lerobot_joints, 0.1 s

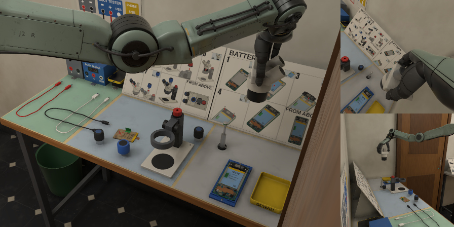R joints 37 67 39 33 -88 -59, 757 -368 384, 1 0 -100, 90 44 1, 93, tips 20 1 149, 27 113 150, 5 113 150, -16 113 146. Torso joints 824. Base. Camera -83 -715 863, 63 50 -59, 63 -77 1
{"j1.pos": 37.2, "j2.pos": 66.8, "j3.pos": 39.4, "j4.pos": 32.6, "j5.pos": -87.8, "j6.pos": -59.1, "grip.pos": 81, "thumb_x.pos": 19.9, "thumb_y.pos": 0.5, "thumb_z.pos": 148.7, "index_x.pos": 27.0, "index_y.pos": 112.8, "index_z.pos": 149.9, "middle_x.pos": 5.0, "middle_y.pos": 113.4, "middle_z.pos": 149.9, "ring_x.pos": -15.9, "ring_y.pos": 113.0, "ring_z.pos": 145.6, "t1.pos": 823.6, "forward.pos": 0.0, "left.pos": 0.0, "turn_left.pos": 0.0}

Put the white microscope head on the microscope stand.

{"j1.pos": 37.3, "j2.pos": 65.9, "j3.pos": 42.3, "j4.pos": 32.6, "j5.pos": -89.4, "j6.pos": -58.3, "grip.pos": 68, "thumb_x.pos": 20.5, "thumb_y.pos": 42.7, "thumb_z.pos": 144.7, "index_x.pos": 26.2, "index_y.pos": 87.8, "index_z.pos": 150.5, "middle_x.pos": 4.9, "middle_y.pos": 100.5, "middle_z.pos": 149.6, "ring_x.pos": -15.0, "ring_y.pos": 107.2, "ring_z.pos": 145.8, "t1.pos": 823.9, "forward.pos": 0.8, "left.pos": 0.0, "turn_left.pos": 0.0}
